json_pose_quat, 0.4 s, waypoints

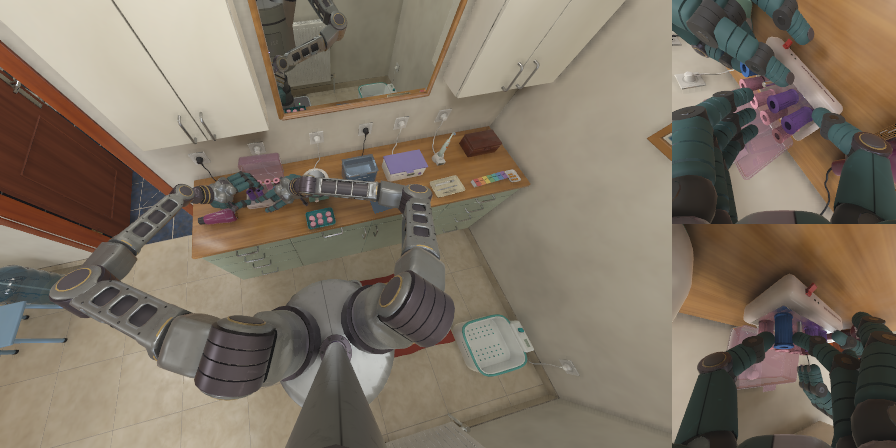R 788 136 109, 53 47 -71, -66 75 0, 29, tips 0 -31 231, 37 124 233, 0 27 235, -37 124 233. L 793 284 120, 36 -60 -71, -36 61 -70, 99, tips 0 65 232, 37 -62 235, 0 -62 235, -37 -62 235. Camera 36 -12 1164, 41 -10 -91, -23 -97 0
{"right": {"position": [0.788, 0.136, 0.109], "rotation": [0.358, -0.328, 0.864, 0.134], "gripper": 0.029, "thumb": [0.000, -0.031, 0.231], "index": [0.037, 0.124, 0.233], "middle": [0.000, 0.027, 0.235], "ring": [-0.037, 0.124, 0.233]}, "left": {"position": [0.793, 0.284, 0.120], "rotation": [0.102, -0.244, 0.892, -0.366], "gripper": 0.099, "thumb": [0.000, 0.065, 0.232], "index": [0.037, -0.062, 0.235], "middle": [0.000, -0.062, 0.235], "ring": [-0.037, -0.062, 0.235]}}

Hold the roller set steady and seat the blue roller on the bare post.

{"right": {"position": [0.787, 0.136, 0.102], "gripper": 0.014, "thumb": [0.000, -0.025, 0.229], "index": [0.037, 0.123, 0.232], "middle": [0.000, 0.017, 0.231]}, "left": {"position": [0.792, 0.284, 0.117], "rotation": [0.103, -0.244, 0.891, -0.368], "gripper": 0.105, "thumb": [0.000, 0.070, 0.233]}}
